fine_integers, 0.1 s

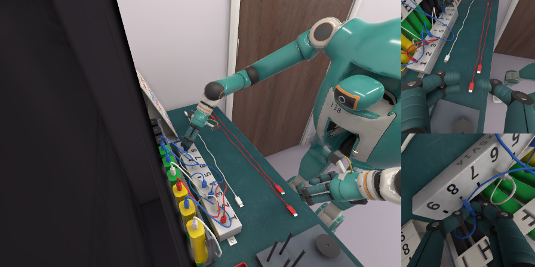R 603 -299 83, 63 11 -77, 44 76 47, 0, tips 0 -5 145, 12 12 147, -12 0 144. L 414 88 151, 13 -67 -73, -99 -10 -8, 24, tips 0 21 130, 12 -20 131, -12 -20 131. Base. Camera 808 253 633, -34 -68 -65, -88 47 -4
60298,-29869,8328,8062,23688,4291,0,0,-479,14467,1151,1181,14686,-1152,12,14379,41375,8801,15148,18897,-17575,8233,2425,0,2144,12979,1152,-2015,13076,-1151,-1967,13052,0,0,0

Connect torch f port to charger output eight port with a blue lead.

60128,-30007,8056,8062,23692,4283,0,0,1019,13719,1151,-270,14086,-1152,-538,14079,41359,8798,15145,18900,-17568,8223,2474,0,2162,12981,1152,-2055,13073,-1152,-1976,13044,-18,-14,1
